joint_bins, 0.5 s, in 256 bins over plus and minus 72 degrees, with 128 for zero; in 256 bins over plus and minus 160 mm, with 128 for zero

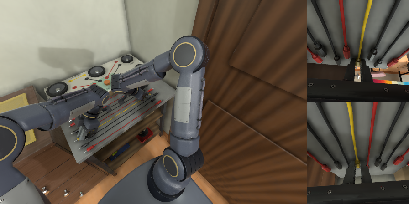R joints 7 28 21 108 -70 82 -46, 438 -320 16, 3 -65 -76, 100 5 0, 11. L joints -37 48 3 88 -42 93 -29, 418 65 16, -4 64 -77, -100 -5 0, 11. Torso joints 295. Base. Camera 32 -48 543, 50 -39 -77, -62 -79 0

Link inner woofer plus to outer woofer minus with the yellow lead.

127 118 132 121 140 131 122 1 127 119 129 124 132 132 128 0 128 128 128 128
